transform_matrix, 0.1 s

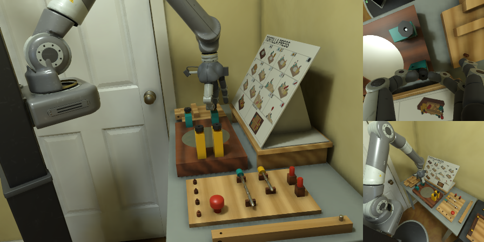R 563 -140 105, 0 0 -100, 82 58 0, 19, tips 0 -23 157, 30 94 176, 0 20 160, -30 95 176. Base. Camera -100 -926 461, 51 78 -36, 81 -58 -11
matrix: -0.577 0.817 0.000 0.563 0.817 0.577 0.002 -0.140 0.002 0.001 -1.000 0.105; gripper: 0.019; thumb: 0.000 -0.023 0.157; index: 0.030 0.094 0.176; middle: 0.000 0.020 0.160; ring: -0.030 0.095 0.176
base: 0.000 0.000 0.000

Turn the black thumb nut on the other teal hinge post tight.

matrix: -0.564 0.826 -0.001 0.563 0.826 0.564 0.000 -0.140 0.001 -0.001 -1.000 0.108; gripper: 0.022; thumb: 0.000 -0.025 0.157; middle: 0.000 0.022 0.160
